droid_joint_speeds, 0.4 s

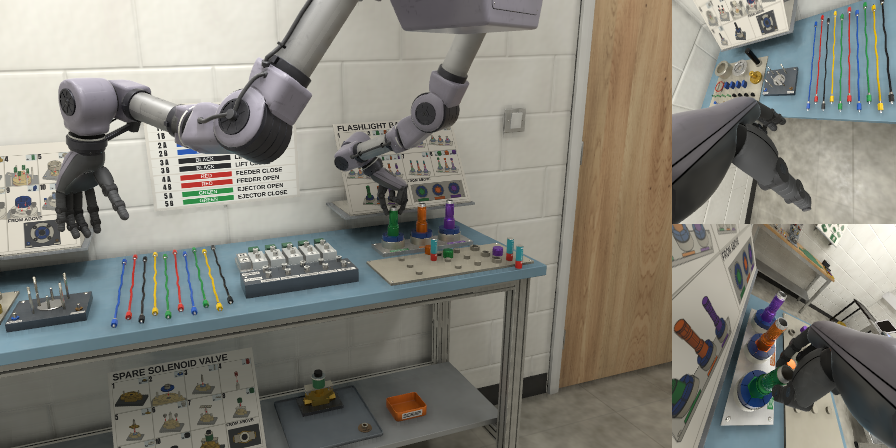R joints 21 3 49 -18 -100 145, 397 -387 983, 0 0 -100, -82 -57 0, 13, tips 12 26 123, 22 64 125, 5 45 63, -12 43 56, -28 41 51. L joints 17 27 85 26 -87 3, 492 451 1140, -37 -5 -93, -93 -7 37, 96, tips 15 12 123, 26 -105 124, 5 -106 125, -16 -106 122, -40 -102 103. Torso joints 780. Base. Camera -441 945 1402, 60 -75 -28, -79 -61 -3

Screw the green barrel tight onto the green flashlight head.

[-0.10, -0.03, 0.14, -0.16, 0.08, -0.29, 0.78, 0.004, -0.017, 0.000, 0.001, 0.016, -0.001, 0.000, -0.006, 0.021, 0.000, -0.009, 0.020, 0.002, -0.007, 0.018, 0.00, 0.00, 0.00, 0.00, 0.00, 0.00, 0.00, 0.000, 0.000, 0.000, 0.000, 0.000, 0.000, 0.000, 0.000, 0.000, 0.000, 0.000, 0.000, 0.000, 0.000, 0.000, 0.000, 0.000, 0.000, 0.000]
